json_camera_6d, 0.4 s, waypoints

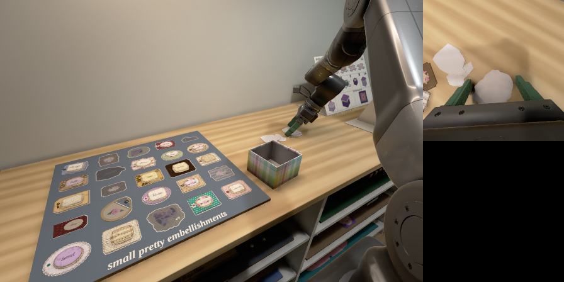R 337 -53 875, -44 66 61, 42 -45 79, 90. Base. Camera 403, -1 -87 -49
{"arm": {"position": [0.337, -0.053, 0.875], "rotation": [-0.793, -0.605, 0.073, 0.417, -0.451, 0.789], "gripper": 0.090}, "base": [0.000, 0.000, 0.000]}

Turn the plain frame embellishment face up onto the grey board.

{"arm": {"position": [0.337, -0.052, 0.875], "rotation": [-0.794, -0.604, 0.071, 0.413, -0.450, 0.792], "gripper": 0.082}, "base": [0.000, 0.000, 0.000]}
